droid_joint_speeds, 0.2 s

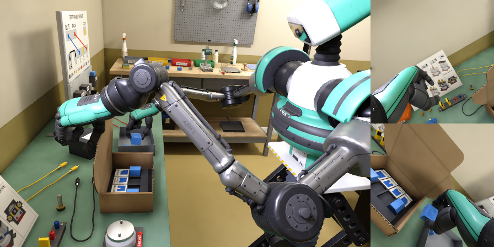R joints 25 53 -24 114 35 -62 25, 536 -260 124, 21 -4 -98, 96 19 20, 18, tips 15 25 124, 14 72 125, 6 44 64, -10 42 57, -22 41 52. L joints 60 24 -25 90 36 -79 25, 650 157 307, 24 -21 -95, -96 6 -26, 17, tips 15 -25 124, 15 -69 125, 6 -44 74, -10 -40 66, -21 -39 60. Torso joints 314. Base. Camera 518 680 570, -16 -91 -38, -99 15 6

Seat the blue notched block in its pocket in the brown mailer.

[0.47, -0.80, -0.47, -0.14, -0.61, -0.87, 0.59, 0.96, 0.000, 0.000, 0.000, 0.000, 0.000, 0.000, 0.000, 0.000, 0.000, 0.000, 0.000, 0.000, -0.002, 0.005, -0.004, 0.00, 0.00, 0.00, 0.00, 0.00, 0.00, 0.00, 0.83, 0.000, 0.000, 0.000, 0.000, 0.000, 0.000, 0.000, 0.000, 0.000, 0.000, 0.000, 0.000, 0.000, 0.000, 0.000, 0.000, 0.000, 0.000, 0.00]
